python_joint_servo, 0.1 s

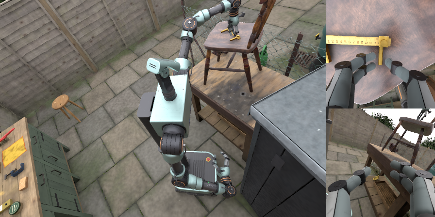R joints -9 12 75 -84 106 129, 275 -99 86, -23 97 1, 87 20 44, 39, tips 0 -28 145, 12 28 147, -12 27 147. L joints -10 118 62 -62 91 -89, 410 683 491, 2 3 -100, 43 -90 -1, 18, tips 0 17 145, 12 -18 146, -12 -17 146. Torso joints 855. Camera 310 -586 1334, -31 56 -77, 95 15 -28
right.servo_j([-0.154, 0.210, 1.301, -1.459, 1.842, 2.247])
right.gripper.move(0.039)
right.move_thumb(0.000, -0.028, 0.145)
right.move_index(0.012, 0.028, 0.147)
right.move_middle(-0.012, 0.027, 0.147)
left.servo_j([-0.181, 2.055, 1.089, -1.074, 1.590, -1.553])
left.gripper.move(0.018)
left.move_thumb(0.000, 0.017, 0.145)
left.move_index(0.012, -0.018, 0.146)
left.move_middle(-0.012, -0.017, 0.146)
torso.move(0.855)

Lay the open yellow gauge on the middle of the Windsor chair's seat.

right.servo_j([-0.156, 0.209, 1.304, -1.459, 1.841, 2.248])
right.move_thumb(0.000, -0.029, 0.145)
right.move_middle(-0.012, 0.028, 0.147)
left.servo_j([0.036, 2.014, 1.227, -1.258, 1.596, -1.454])
left.gripper.move(0.052)
left.move_thumb(0.000, 0.035, 0.145)
left.move_index(0.012, -0.034, 0.146)
left.move_middle(-0.012, -0.035, 0.146)
